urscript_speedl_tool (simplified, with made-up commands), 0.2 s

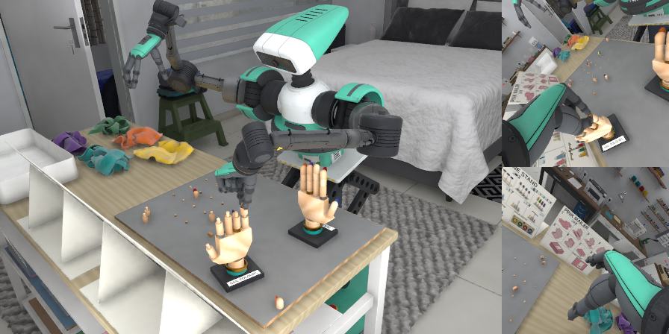R -334 319 1309, -1 100 1, -72 0 -69, 96, tips 15 -12 123, 21 106 124, 4 106 125, -13 107 122, -28 104 102. L -48 502 854, -2 100 4, 49 4 -87, 0, tips 15 -35 124, 17 -53 126, 7 -45 62, -10 -43 56, -22 -42 51. Base. Camera 1512, -3 44 90, 100 6 0

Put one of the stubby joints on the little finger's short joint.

right: speedl(in_tool([0.000, 0.000, 0.000, 0.00, 0.00, 0.00]), a=5)
right: rq_move(0)
right: set_thumb([0.000, 0.000, 0.000])
right: set_index([0.000, 0.000, 0.000])
right: set_middle([0.000, 0.000, 0.000])
right: set_ring([0.000, 0.000, 0.000])
right: set_little([0.000, 0.000, 0.000])
left: speedl(in_tool([0.013, 0.003, 0.011, -0.04, -0.12, 0.01]), a=5)
left: rq_move(255)
left: set_thumb([0.003, -0.025, -0.010])
left: set_index([0.004, 0.024, -0.012])
left: set_middle([0.000, 0.000, 0.000])
left: set_ring([0.000, 0.000, 0.000])
left: set_little([0.000, 0.000, 0.000])
set_base([0.000, 0.000, 0.00])
